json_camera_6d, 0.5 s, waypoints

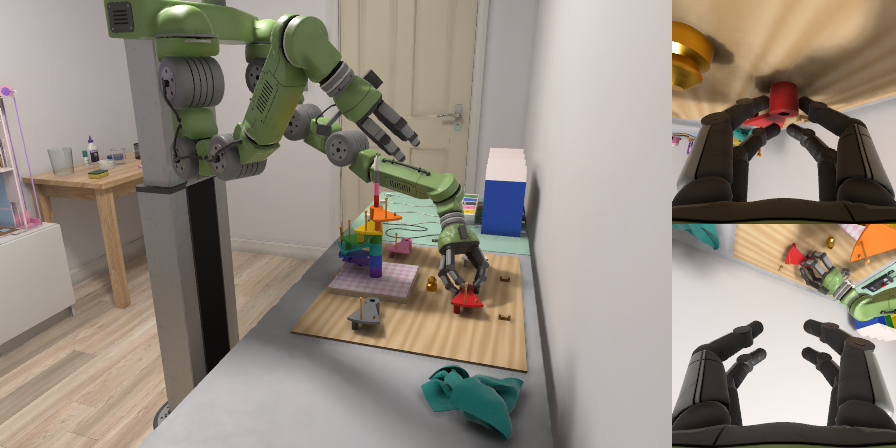R 117 -145 880, 70 62 35, -19 -31 93, 44, tips 18 -30 146, 18 30 146, -18 29 146, -18 -30 146. L 305 144 1109, 12 90 -42, 99 -6 15, 29, tips 18 22 147, 18 -23 147, -18 -11 147, -18 11 147. Base. Camera 1310, -1 -95 -31
{"right": {"position": [0.117, -0.145, 0.880], "rotation": [-0.685, 0.722, 0.100, -0.189, -0.309, 0.932], "gripper": 0.044, "thumb": [0.018, -0.030, 0.146], "index": [0.018, 0.030, 0.146], "middle": [-0.018, 0.029, 0.146], "ring": [-0.018, -0.030, 0.146]}, "left": {"position": [0.305, 0.144, 1.109], "rotation": [-0.106, 0.436, 0.894, 0.987, -0.060, 0.146], "gripper": 0.029, "thumb": [0.018, 0.022, 0.147], "index": [0.018, -0.023, 0.147], "middle": [-0.018, -0.011, 0.147], "ring": [-0.018, 0.011, 0.147]}, "base": [0.000, 0.000, 0.000]}

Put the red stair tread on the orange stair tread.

{"right": {"position": [0.118, -0.145, 0.880], "rotation": [-0.685, 0.721, 0.100, -0.189, -0.309, 0.932], "gripper": 0.044, "thumb": [0.018, -0.030, 0.147], "index": [0.018, 0.030, 0.146], "middle": [-0.018, 0.029, 0.146], "ring": [-0.018, -0.030, 0.146]}, "left": {"position": [0.305, 0.144, 1.109], "rotation": [-0.106, 0.436, 0.894, 0.987, -0.060, 0.146], "gripper": 0.004, "thumb": [0.018, 0.008, 0.142], "index": [0.018, -0.003, 0.140], "middle": [-0.018, 0.010, 0.138], "ring": [-0.018, -0.010, 0.138]}, "base": [0.000, 0.000, 0.000]}
